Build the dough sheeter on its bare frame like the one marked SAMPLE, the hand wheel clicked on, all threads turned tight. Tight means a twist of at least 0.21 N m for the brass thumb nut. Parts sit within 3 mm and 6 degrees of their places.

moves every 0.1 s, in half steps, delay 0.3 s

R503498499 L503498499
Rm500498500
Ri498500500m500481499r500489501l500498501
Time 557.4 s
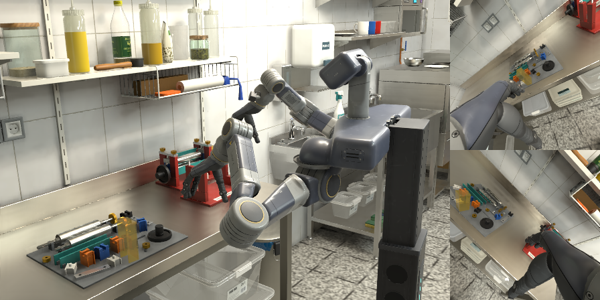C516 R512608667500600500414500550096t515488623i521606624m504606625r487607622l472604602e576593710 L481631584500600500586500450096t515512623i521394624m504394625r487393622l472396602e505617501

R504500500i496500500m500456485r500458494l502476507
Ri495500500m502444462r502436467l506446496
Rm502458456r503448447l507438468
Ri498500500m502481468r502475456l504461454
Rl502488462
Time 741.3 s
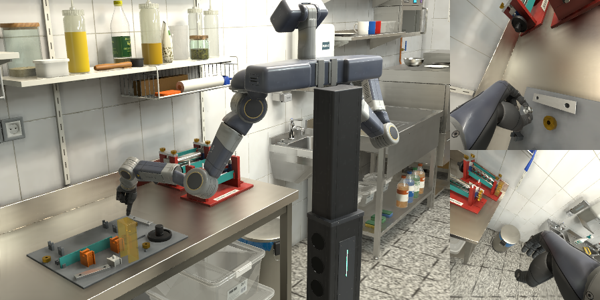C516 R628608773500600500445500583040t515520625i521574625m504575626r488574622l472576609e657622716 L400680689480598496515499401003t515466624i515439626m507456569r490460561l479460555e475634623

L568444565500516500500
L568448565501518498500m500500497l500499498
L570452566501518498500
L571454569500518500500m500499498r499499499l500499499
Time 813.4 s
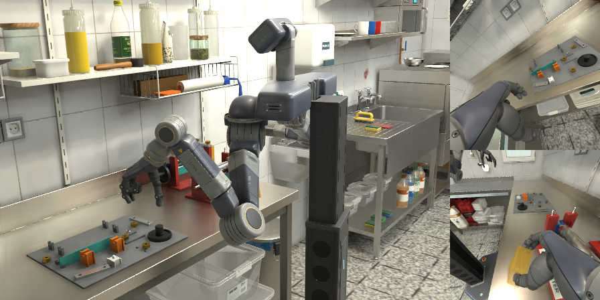C516 R521664751528580447411501454053t515512624i524579625m506579626r490543556l478542551e588626745 L438623559501600500590499456078t515500624i523407626m506407625r490460566l478461560e505632532

hold
hold
R502498501
hold
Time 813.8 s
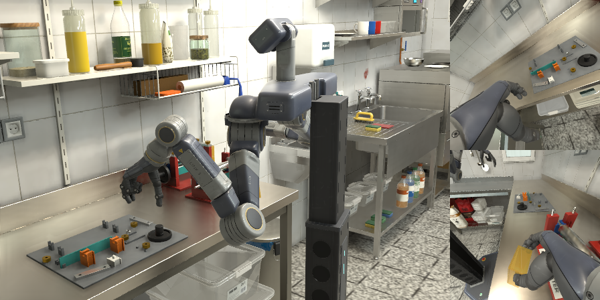C516 R521664751528580447411501454053t515512624i524579625m506579626r490543556l478542551e588626745 L438623559501600500590499456078t515500624i523407626m506407625r490460566l478461560e505632532

hold
hold
R504498498503500502500
R505498496509498505500
R504498493512498507500
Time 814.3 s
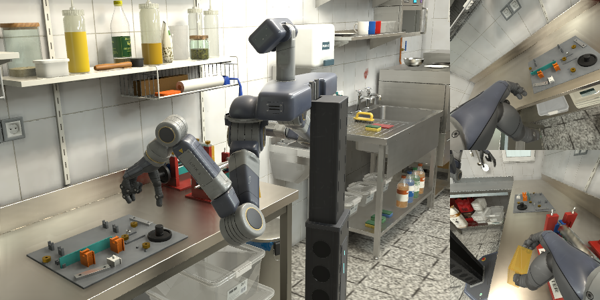C516 R521664751528580447411501454053t515512624i524579625m506579626r490543556l478542551e588626745 L439623559501600500590499456078t515500624i523407626m506407625r490460566l478461560e505632532

R505498491514498508500
R505500491514498508500
R504500493514498508500
R503502495512500507500
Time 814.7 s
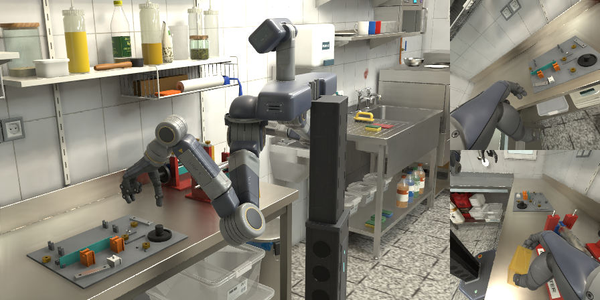C516 R521664750526584453412501453053t515512624i524579625m506579626r490543556l478542551e590626744 L439623559501600500590499456078t515500624i523407626m506407625r490460566l478461560e505632532

R505504496508500507500
R505506496
R504508498
R501506498
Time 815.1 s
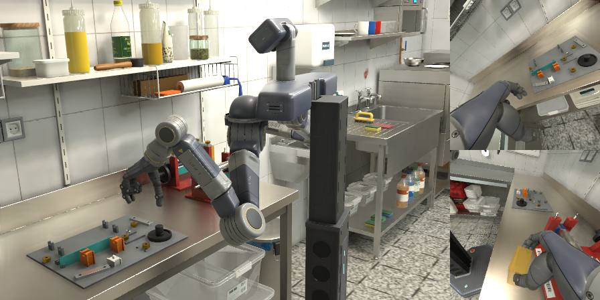C516 R522665749521590461412500452053t515512624i524579625m506579626r490543556l478542551e593628741 L438623559501600500590499456078t515500624i523407626m506407625r490460566l478461560e505632532

hold
hold
Rt500512499i499494500m500494499
Rt499500500i500499500m500499500
Rt500499500i500502500m500502500
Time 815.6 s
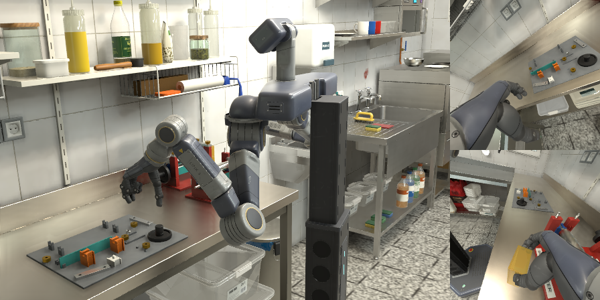C516 R522666749520590462412500452054t515511624i524579626m506580626r490543556l478542551e594629739 L439623559501600500590499456078t515500624i523407626m506407625r490460566l478461560e505632532

Rt500498500i500503500m500503500
R503502499t500497500i500504500m500504500
Rt500493500i500508500m500508500r500499502l500499501
Rt500492500i500510500m500510500r500500504l501497503
Rr500499505l501498506
Rr500497505l501499504
Rr500497504l500500502
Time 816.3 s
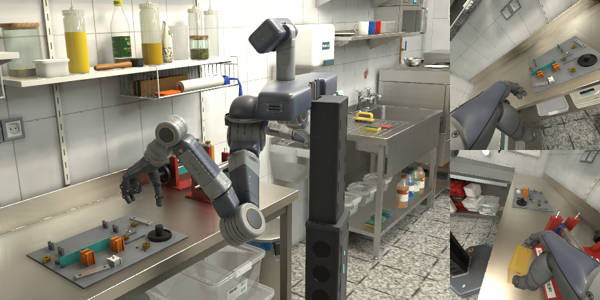C516 R522667749520590462412500452063t515507624i524584626m506584626r490543556l478542551e594629739 L438623559501600500590499456078t515500624i523407626m506407625r490460566l478461560e505632532

R498488503r500498503l500500502
R493466512t500501500r500500502e495476520
R493456517t500501500r500500502
R495460513l500500502
